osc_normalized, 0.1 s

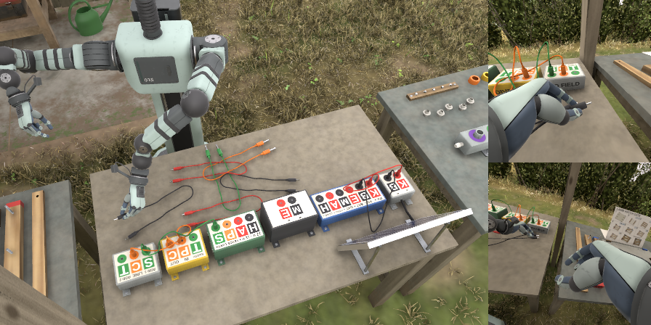R 350 -369 255, 5 53 -85, 99 -10 0, 14, tips 12 21 104, 13 58 105, 6 36 62, -8 34 55. L 590 -127 72, 36 -63 -69, -87 -48 -1, 2, tips 13 -29 104, 13 -49 106, 6 -38 53, -9 -36 47. Base. Camera 1229 255 1238, -58 3 -81, 6 100 0

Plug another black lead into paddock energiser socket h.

[0.000, 0.000, 0.000, 0.000, 0.000, 0.000, 0.65, 0.000, 0.000, 0.000, 0.000, 0.000, 0.000, 0.000, 0.000, 0.000, 0.000, 0.000, 0.000, -0.017, 0.030, 0.143, -0.071, -0.019, -0.050, 1.00, 0.000, 0.000, 0.000, 0.000, 0.000, 0.000, 0.000, 0.000, 0.000, 0.000, 0.000, 0.000, 0.000, 0.000, 0.000]
